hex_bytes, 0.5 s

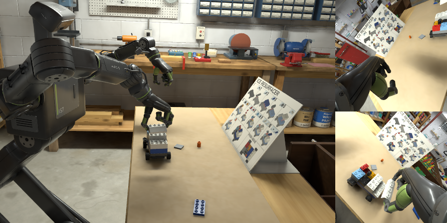R -17 416 1005, 1 100 0, 93 -1 36, 39, tips 15 9 117, 15 82 115, 6 45 63, -10 43 56, -22 42 51. L -8 378 1443, 0 100 0, -88 0 48, 12, tips 17 -28 107, 17 -66 108, 7 -44 74, -10 -40 66, -22 -39 59. Base. Camera 563, 2 33 94, 100 -5 0

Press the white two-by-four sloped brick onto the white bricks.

89C8578C67FD8069D9C0E800800800800800800800800800800800800800800800800800800800800800DEE800800800800800800800800800800800800800800800800800800
